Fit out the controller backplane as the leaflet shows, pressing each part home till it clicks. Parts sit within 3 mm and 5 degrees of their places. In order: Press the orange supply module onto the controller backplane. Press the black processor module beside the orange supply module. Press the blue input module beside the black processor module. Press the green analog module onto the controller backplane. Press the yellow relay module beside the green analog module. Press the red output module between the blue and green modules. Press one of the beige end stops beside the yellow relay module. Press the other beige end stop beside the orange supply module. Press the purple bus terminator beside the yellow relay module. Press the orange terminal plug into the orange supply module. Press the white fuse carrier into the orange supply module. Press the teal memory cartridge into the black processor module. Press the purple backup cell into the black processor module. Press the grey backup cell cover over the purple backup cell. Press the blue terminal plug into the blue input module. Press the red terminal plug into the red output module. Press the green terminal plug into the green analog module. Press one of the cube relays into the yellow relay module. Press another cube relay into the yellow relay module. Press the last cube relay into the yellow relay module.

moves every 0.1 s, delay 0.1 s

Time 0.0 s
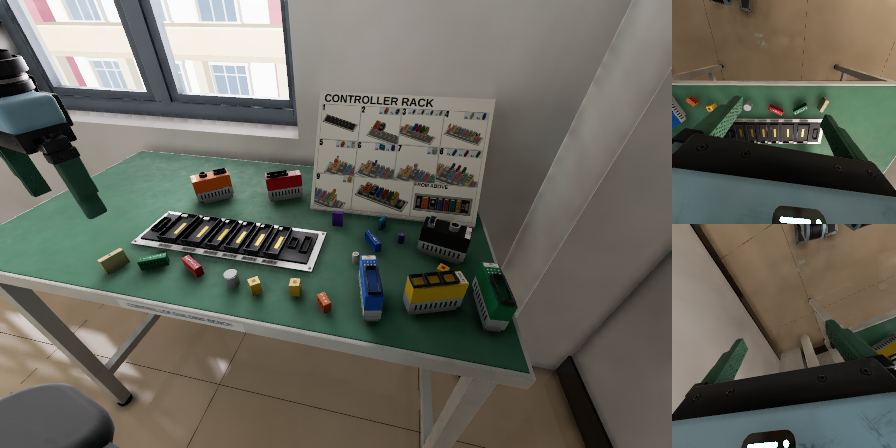C537 R594548240501600500409501542110e610491165 L414549329500600500409500542110e366514272

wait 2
B501503500
B501506499
B502508498
B503510498
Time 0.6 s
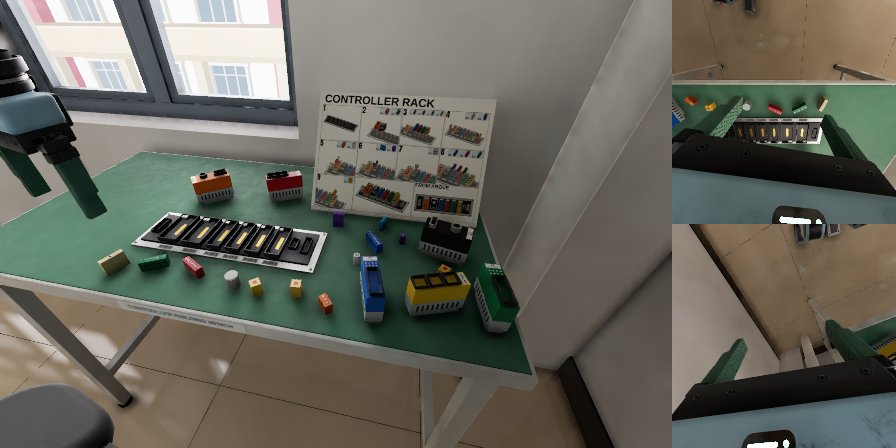C537 R594548240501600500409501542110e610491165 L414549329500600500409500542110e366514272

B503513498
B504516498
B505518497
B505520497
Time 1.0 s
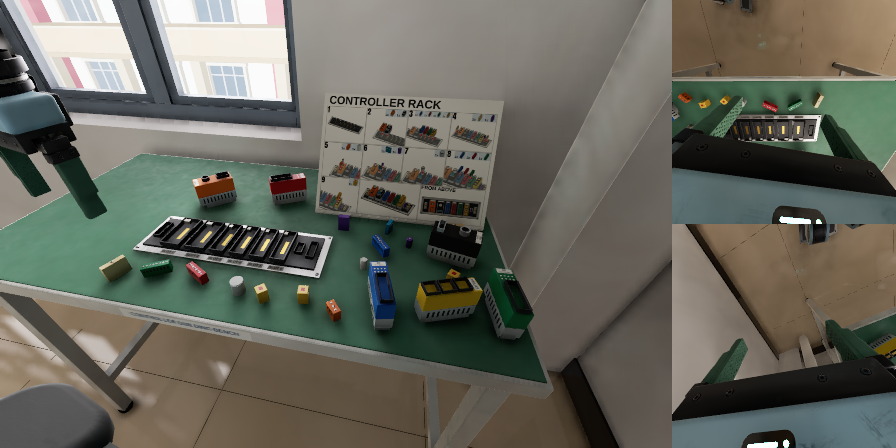C537 R594548240501600500409501542110e611491165 L414549329500600500409500542110e366514272

B505523496
B506525496
B507526496
B508528496
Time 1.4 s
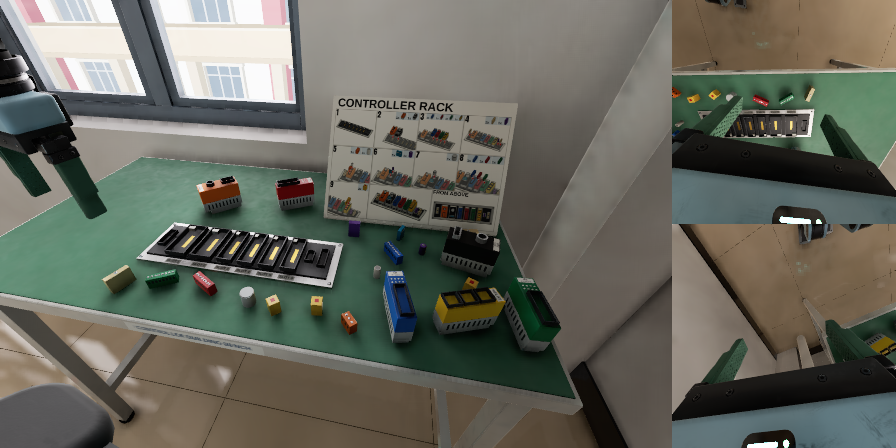C537 R594548240501600500409501542110e611491165 L414549329500600500409500542110e367514271

B508530495
B508532494
B508534494
B509535495
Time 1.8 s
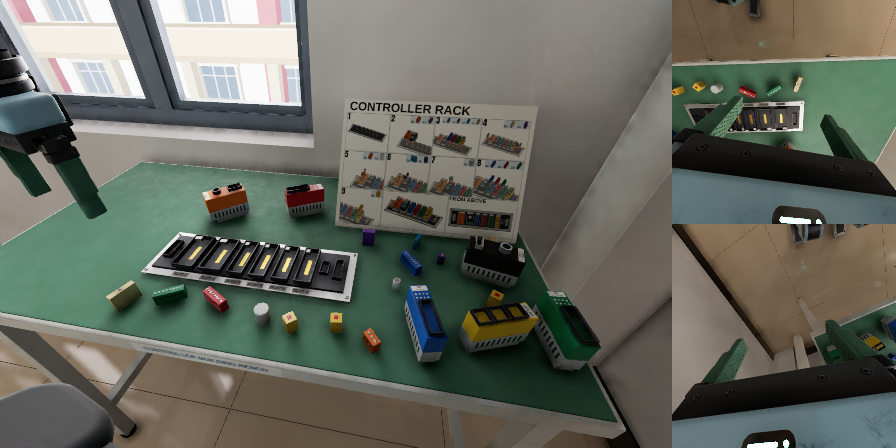C537 R594548240501600500409501542110e611491164 L414549329500600500409500542110e367514271

B509536495
B510537494
B510537493
B510538494
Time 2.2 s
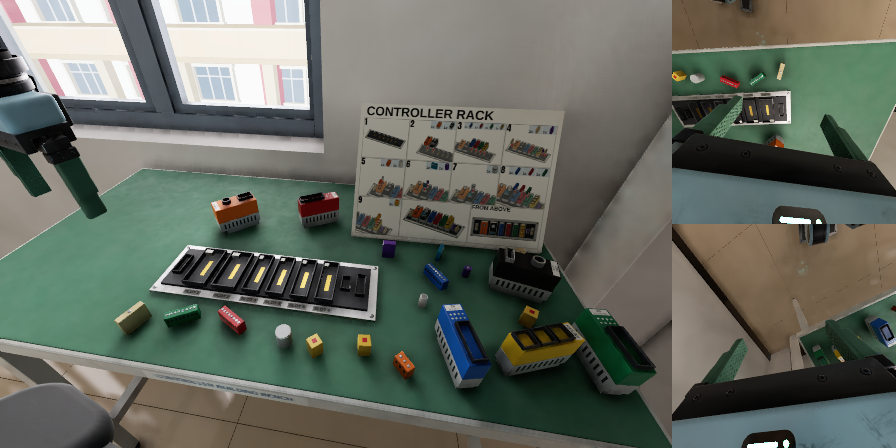C537 R594548240501600500409501542110e612491164 L414549329500600500409500542110e367514271

B510539494
B510539494
B510539493
B510539493
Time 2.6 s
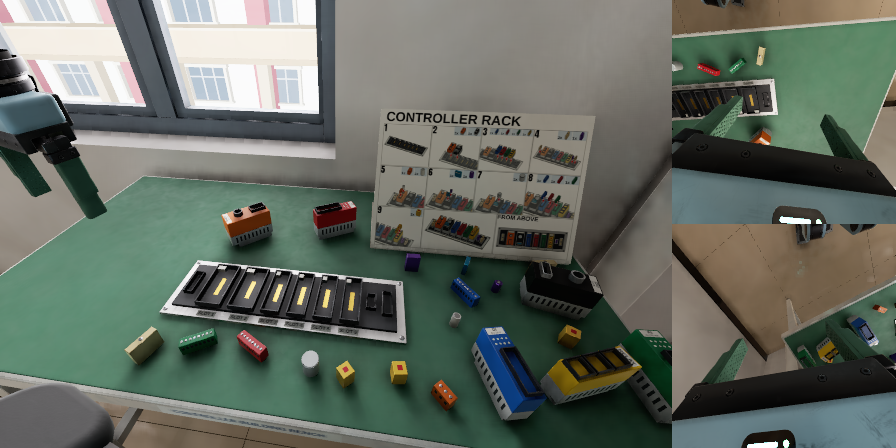C537 R594548240501600500409501542110e612491164 L414549329500600500409500542110e367514271

B510539494
B510539494
B510538494
B509537494
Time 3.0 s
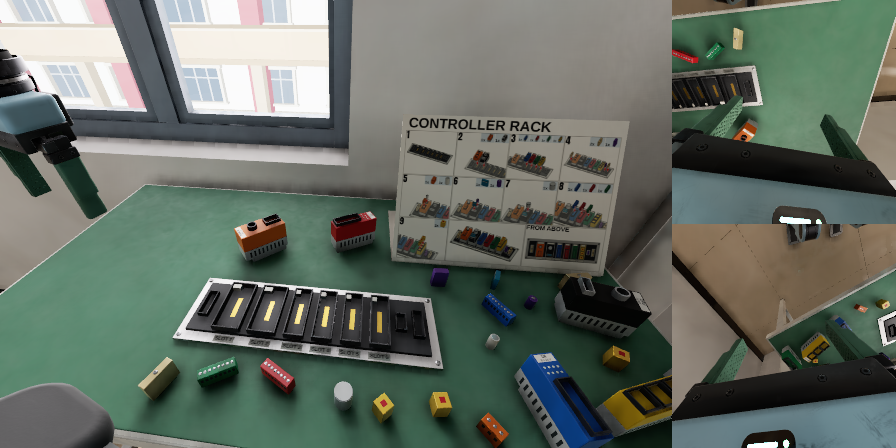C537 R594548240501600500409501542110e612491164 L414549329500600500409500542110e367514271

B509536494
B509535494
B509534495
B508533495
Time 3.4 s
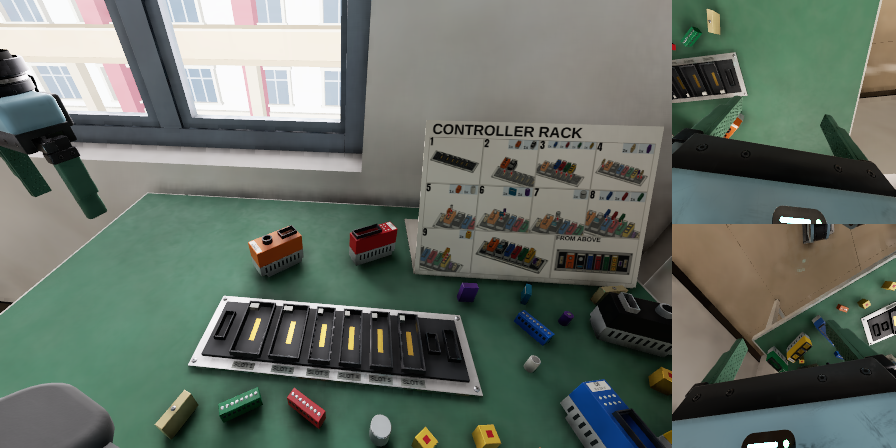C537 R594548240501600500409501542110e612491164 L414549329500600500409500542110e367514271

B508531495
B508529495
B507528495
B506526496
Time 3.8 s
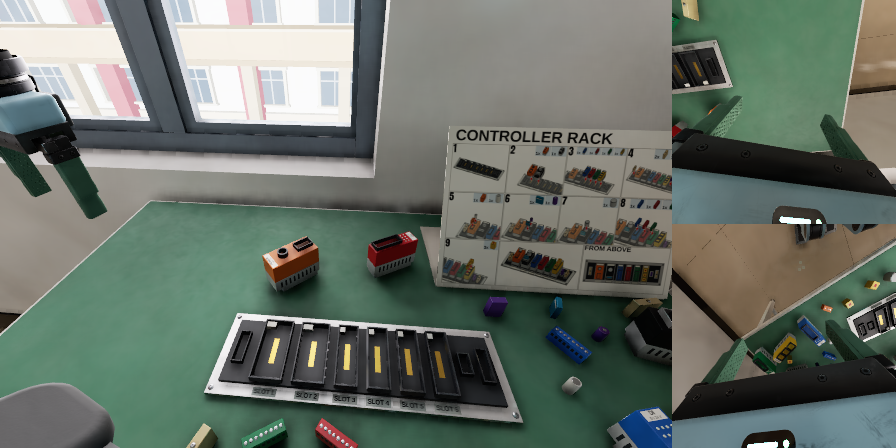C537 R594548240501600500409501542110e611491164 L414549329500600500409500542110e367514271

B506524496
B506521497
B505519497
B504517497
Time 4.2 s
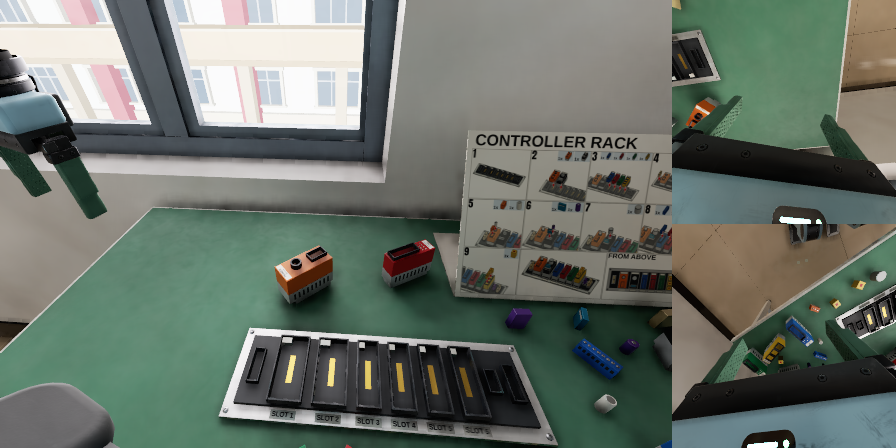C537 R594548240501600500409501542110e611491165 L414549329500600500409500542110e366514271

B503515497
B503512498
B503509499
B502507499
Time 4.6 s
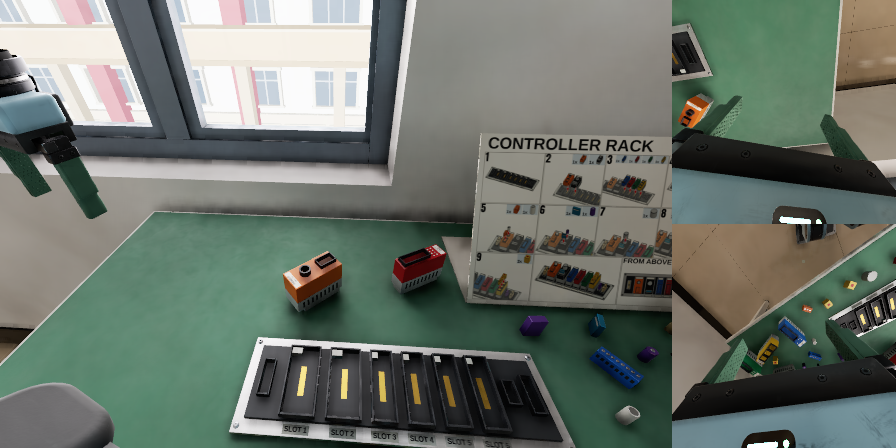C537 R594548240501600500409501542110e611491165 L414549329500600500409500542110e366514272

hold
hold
hold
hold
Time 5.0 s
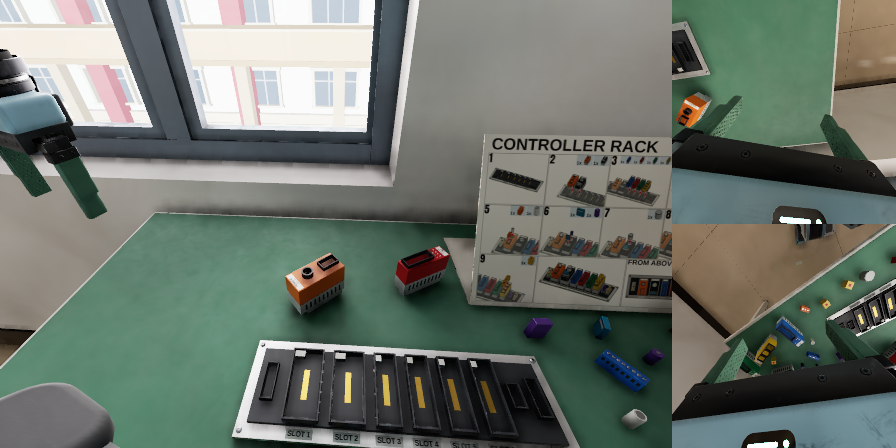C537 R594548240501600500409501542110e610491165 L414549329500600500409500542110e366514272

hold
hold
hold
hold
L506494500
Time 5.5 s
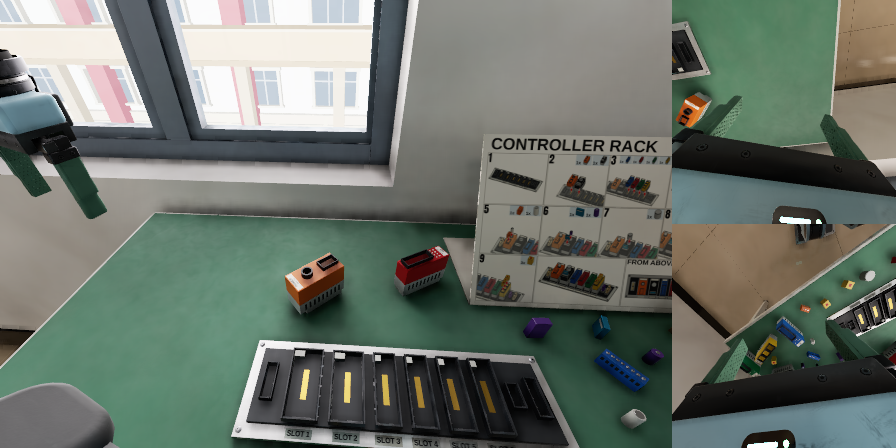C537 R594548240501600500409501542110e610491165 L414549329500600500409500542110e366514272

L512489501500499500500
L520494501500493500500
L527502502500487500500
L534509502500484500500
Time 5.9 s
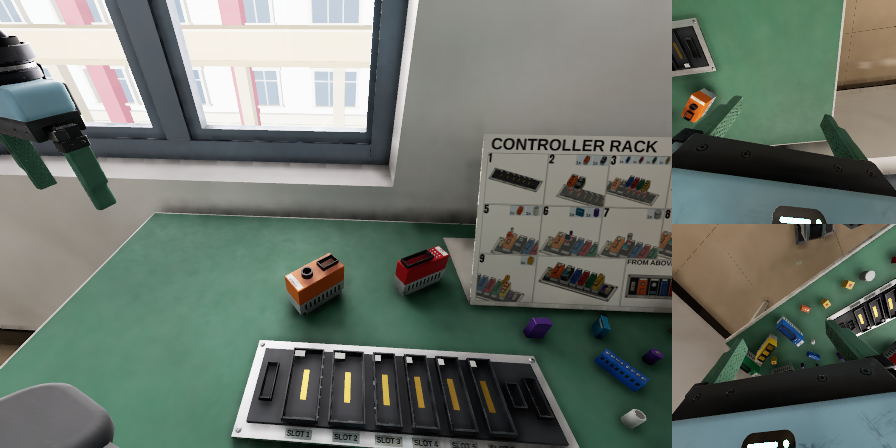C537 R594548240501600500409501542110e610491165 L419546329500600500407500538110e369508273

L539514502500483499500
L543517503500482499500
L545518503500481499500
L546519503500481499500
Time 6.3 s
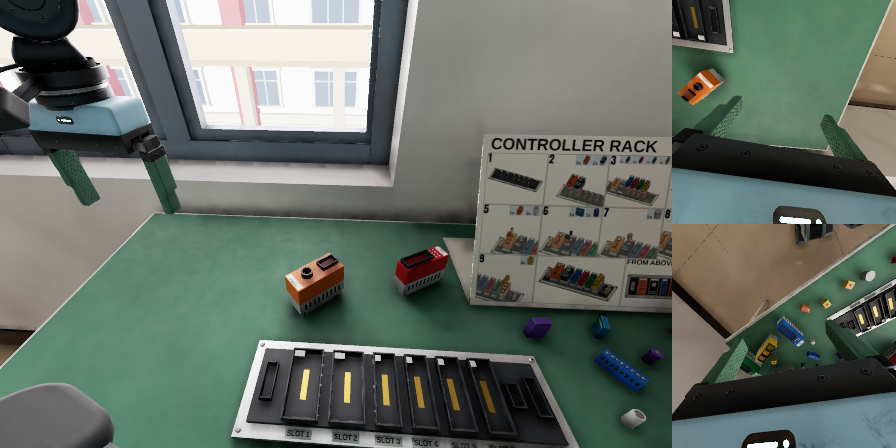C537 R594548240501600500409501542110e610491165 L439553331499600500400499510110e383494280

L546519503500482500500e535484521
L546519503501482500500e531496527
L545519503501482499500e527506530
L545519504500482499500e527510531
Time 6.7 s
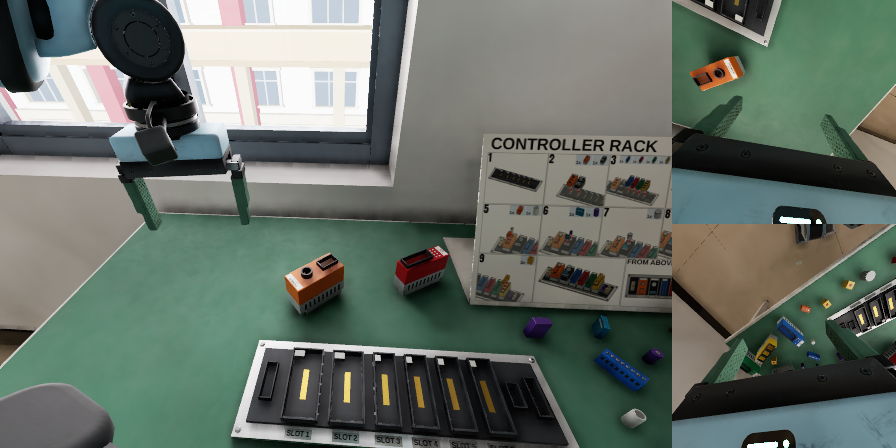C537 R594548240501600500409501542110e610491165 L457560331499600500401499485110e395490289

L545518504500481499500e529512531
L545518504501481499500e529515530
L543518504501482499500e529517528
L537517503500482499500e527517523
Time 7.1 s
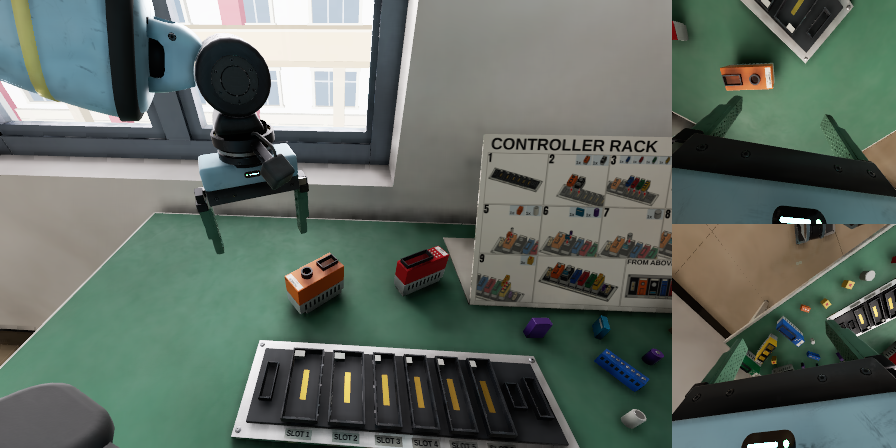C537 R594548240501600500409501542110e610491165 L477569333499600500409499458110e408495302

L531515503500483499500e523517519
L524513503501489499500e517517516
L518512502e513515513
L511510501e507513509
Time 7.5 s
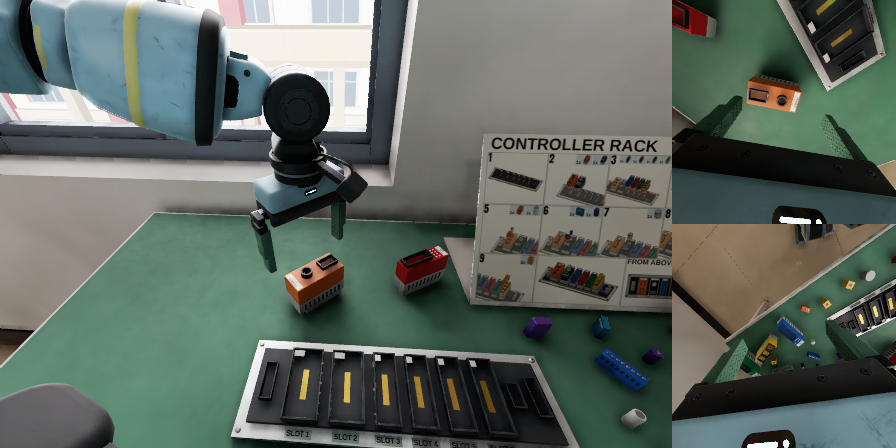C537 R594548240501600500409501542110e610491165 L491576334500600500421500439110e419502311

L504507501500500500500e502510506
hold
hold
L500500500
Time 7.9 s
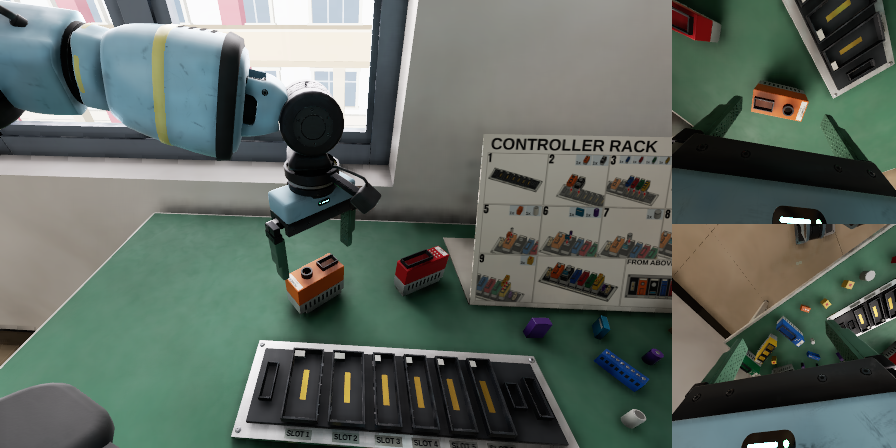C537 R594548240501600500409501542110e610491165 L494579334500600500421500438110e421507314

hold
hold
L498508505e497509504
L496517510e495519508
L496525510500501500500e497521509
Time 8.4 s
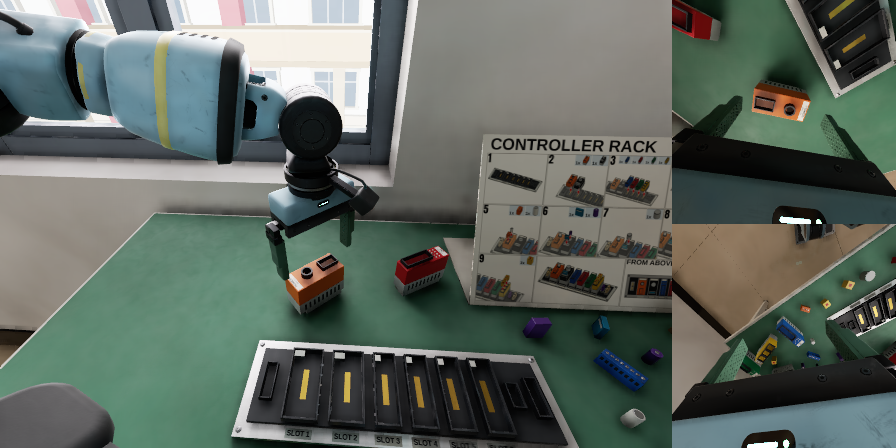C537 R594548240501600500409501542110e610491165 L493581335500600500421500439110e420508315

L497528507
L499525503
L499519500
L500512499
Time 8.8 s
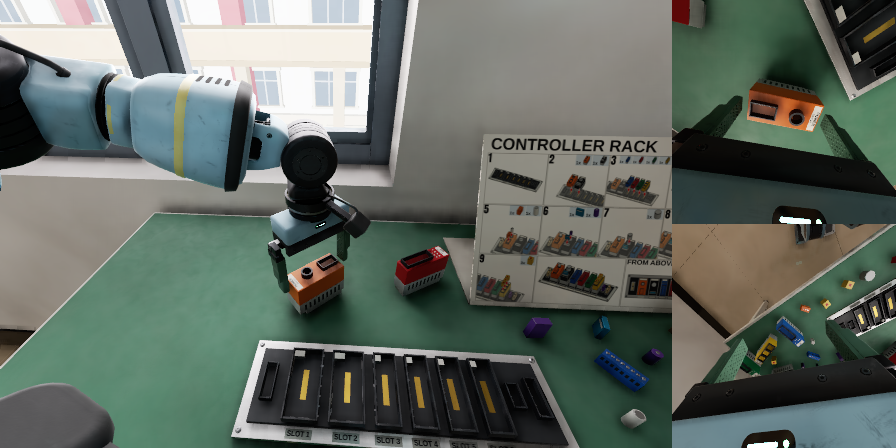C537 R594548240501600500409501542110e610491165 L492592338500600500420500439110e420515318

L500507500e499509503
L500503500
hold
hold
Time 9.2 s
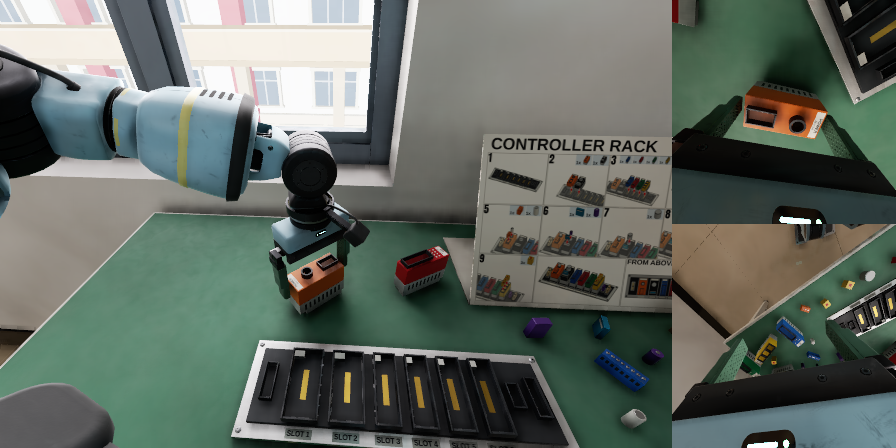C537 R594548240501600500409501542110e610491165 L492595338500600500420500439110e420518319

L500500500500500500460
L500500500500500500460
L500500500500500500460
L500500500500500500490
L500498500500500500490
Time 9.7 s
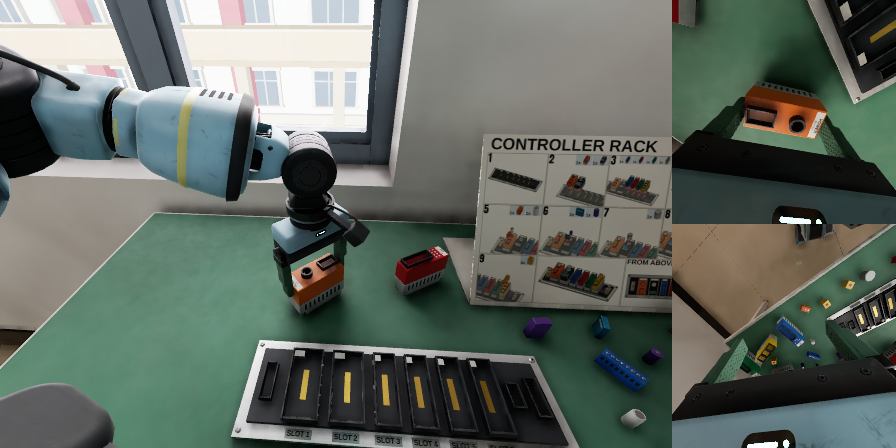C537 R594548240501600500409501542110e610491165 L492595338500600500420500439096e420518319

L500488498500500500490
L500478495500501500500
L499476488500507500500
L499479483500514500500
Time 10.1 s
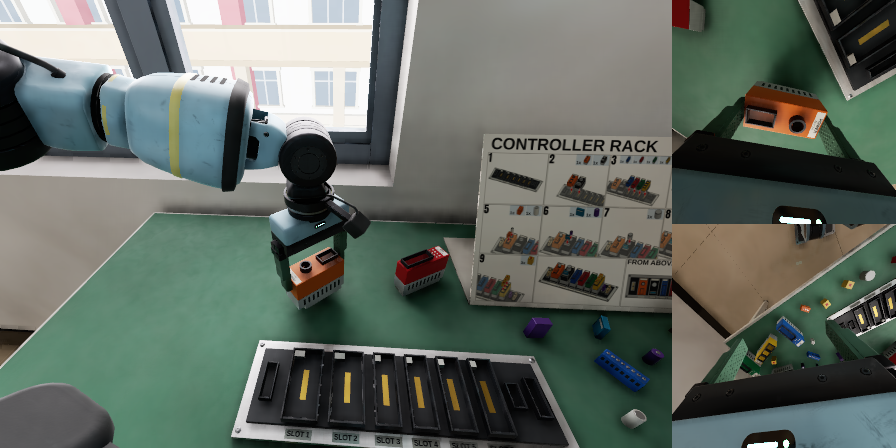C537 R594548240501600500409501542110e610491165 L492589336500600500419500441096e419516318

L499486484500521500500
L499492488500526500500
L499495489500527500500
L500496488500528500500e495503500
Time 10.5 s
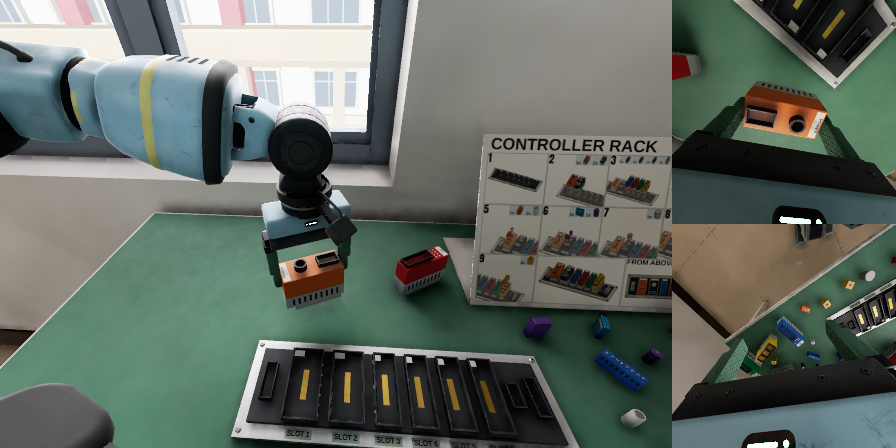C537 R594548240501600500409501542110e610491165 L491584330500600500404500471096e417513316

L499497487500528500500e495506501
L499497486500527500500
L499498484500527500500
L499498484500528500500
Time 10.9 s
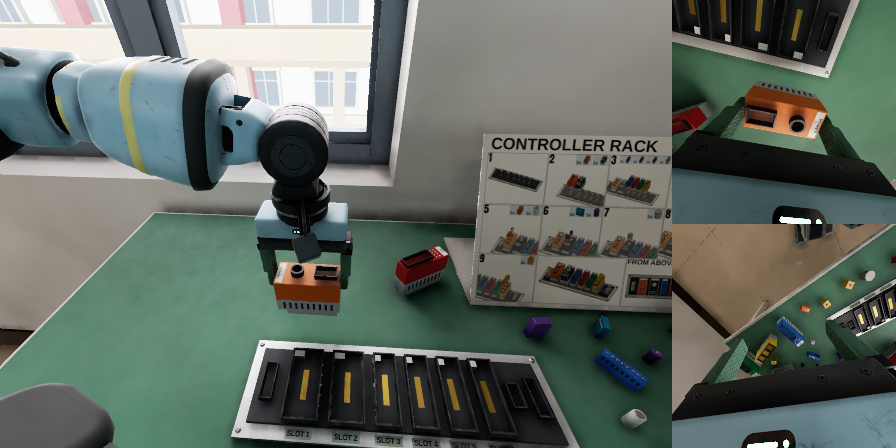C537 R594548240501600500409501542110e610491165 L491583323500600500402500519096e414515316

L499498483500528500500
L499499483500527500500
L498499483500527500500e498505501
L498499483500528500500
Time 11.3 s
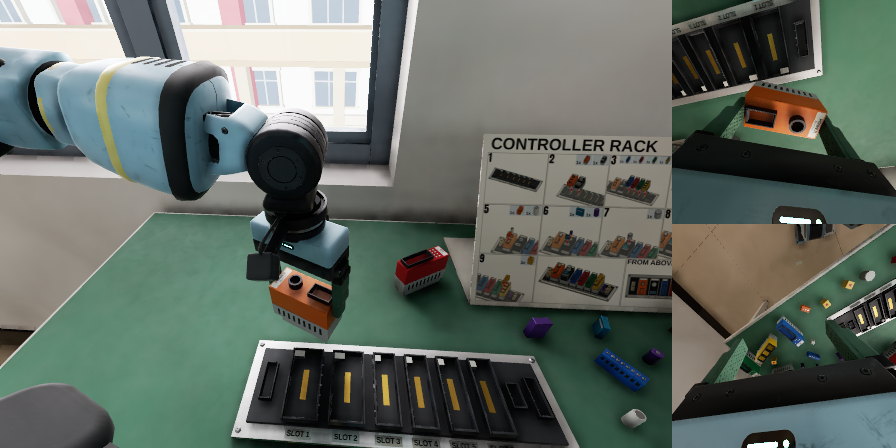C537 R594548240501600500409501542110e610491165 L490583315500600500418500558096e413515316

L499499484500528500500
L499499485500528500500
L499499485500528501500
L499499486500527501500
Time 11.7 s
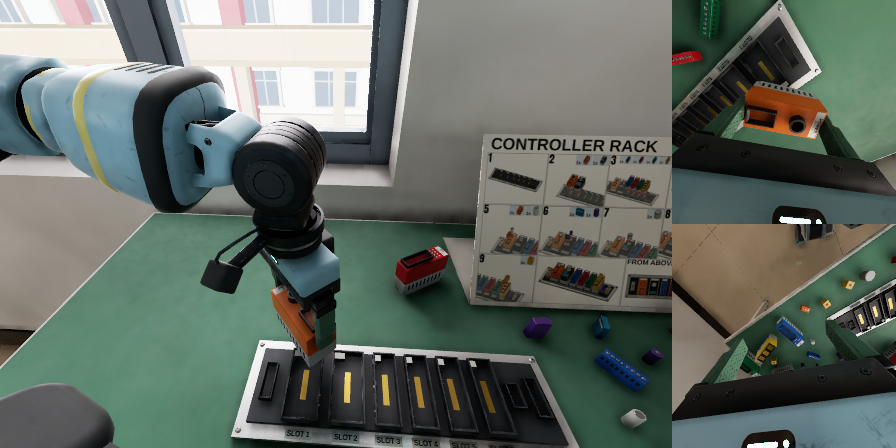C537 R594548240501600500409501542110e610491165 L490583309500600500446500584096e413516316

L499499487500527500500e500503501
L499500488500528500500e499505502
L499501490500527500500e500505502
L499501490500524500500e501502501
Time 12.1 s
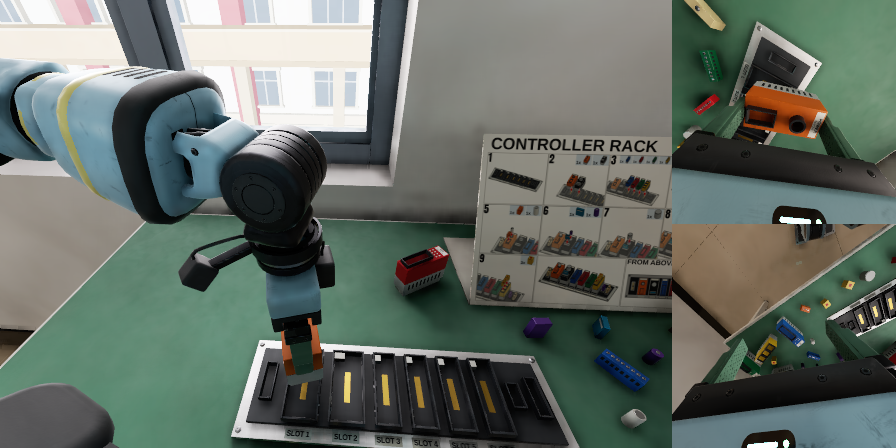C537 R594548240501600500409501542110e610491165 L489583304500600500485500599096e413517316

L499502487500516500500e501501501
L499504485500507500500
L499505488500502500500
L500505494
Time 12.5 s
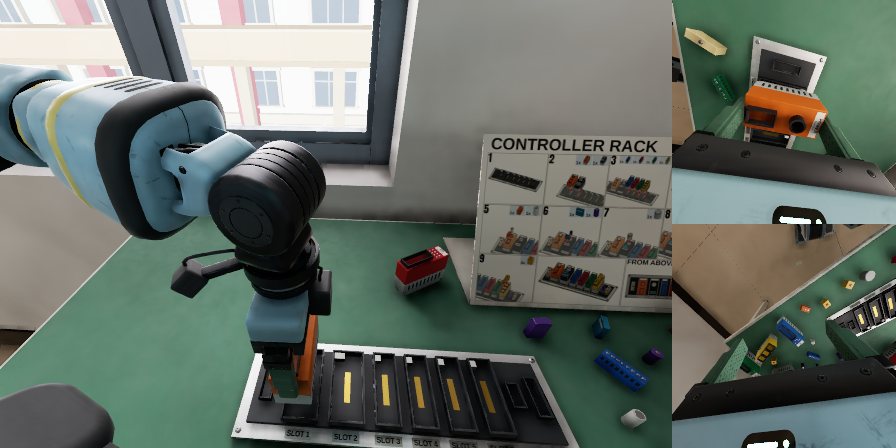C537 R594548240501600500409501542110e610491165 L489584298500600500506500600096e414517317

hold
hold
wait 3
L500500500
L501502500500501500500
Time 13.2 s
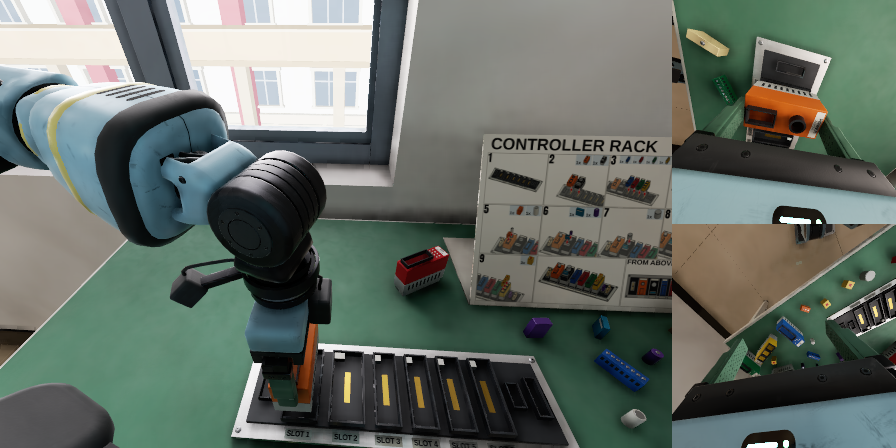C537 R594548240501600500409501542110e610491165 L489586297500600500506500600096e414518317

L501504500
L501504500
L502504500
L502504500500501500500
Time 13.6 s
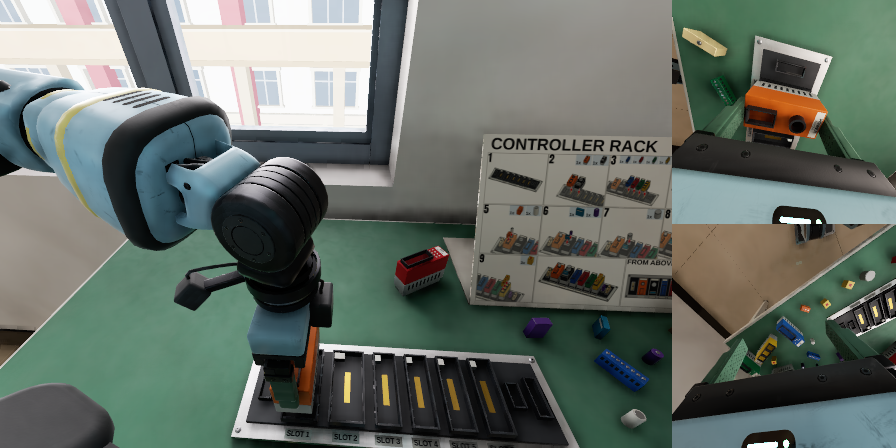C537 R594548240501600500409501542110e610491165 L489587297500600500507500600096e415518317

L501504501
L501504501
L500504500
L500504499
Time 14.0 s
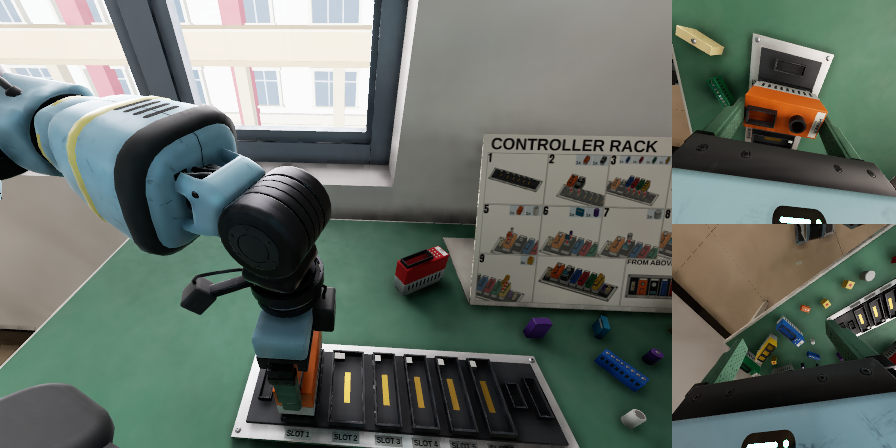C537 R594548240501600500409501542110e610491165 L490589298500600500507500600096e416519318

L499504500500500500500
L499505500
L499506500
L499507500
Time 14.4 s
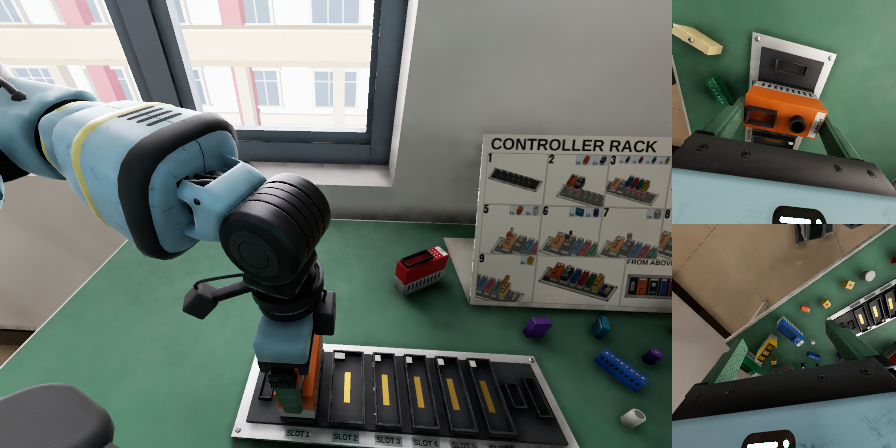C537 R594548240501600500409501542110e610491165 L490591298501600500508500600096e416520318

L499508500
L499509500
L499510500
L499510500
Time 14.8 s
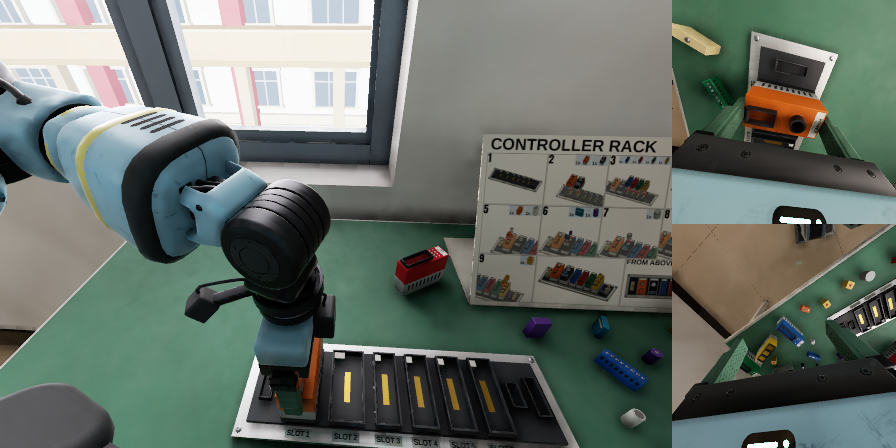C537 R594548240501600500409501542110e610491165 L490592298501600500508500600096e416520319

L499511500
L500500501500500500500
hold
hold
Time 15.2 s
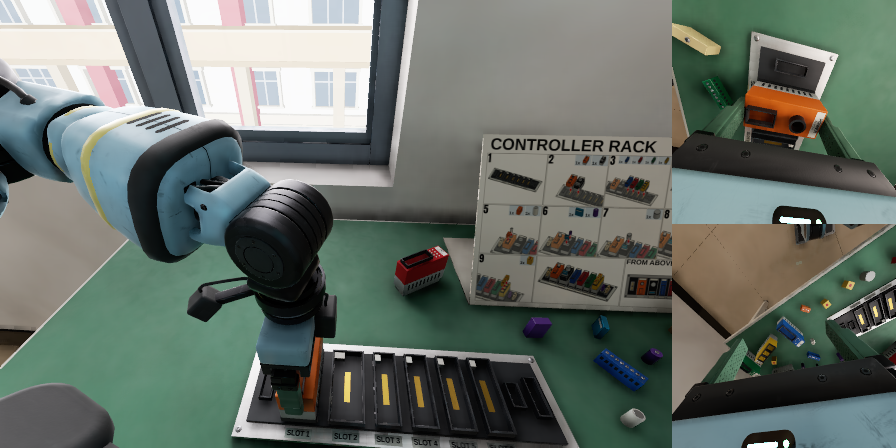C537 R594548240501600500409501542110e610491165 L490592298500600499508501600096e417520319

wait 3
L499500500
hold
L499501500500500500514
hold
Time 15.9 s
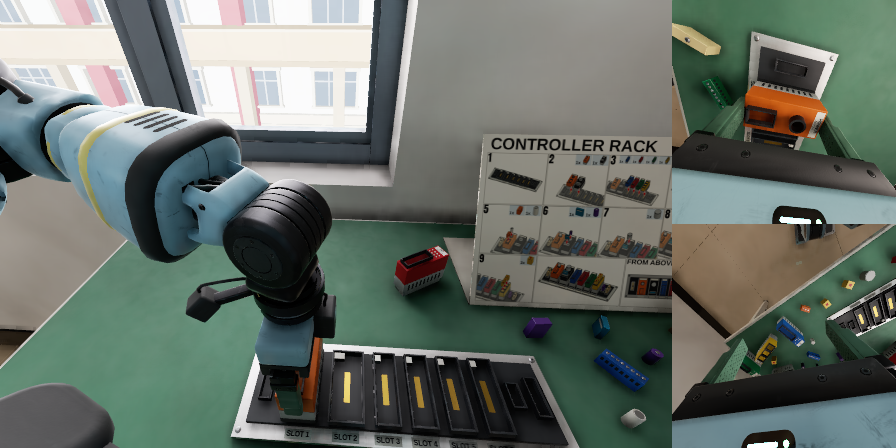C537 R594548240501600500409501542110e610491165 L490592298500600499508501600096e417520318

hold
hold
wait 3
R502500500
R505499499501502500500
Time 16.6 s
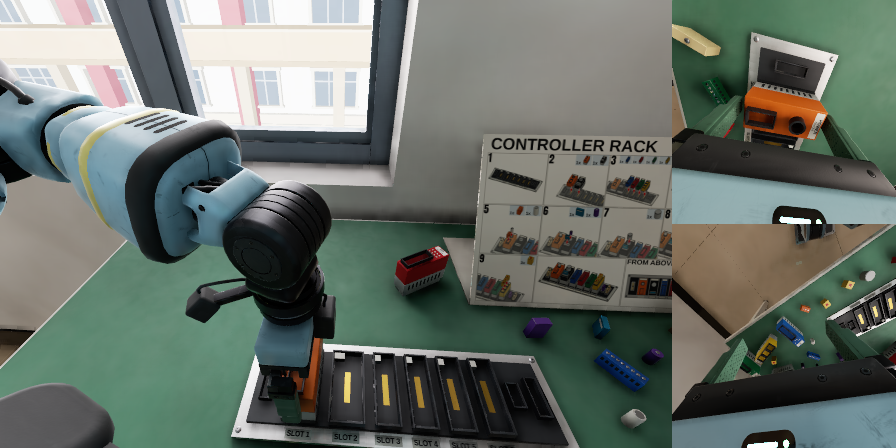C537 R594548240501600500409501542110e610491165 L490592298500600499508501600110e417520318

R509498498502503501500
R512497497503503501500
R515497496504504501500e503510487
R517497495504506502500e503512485
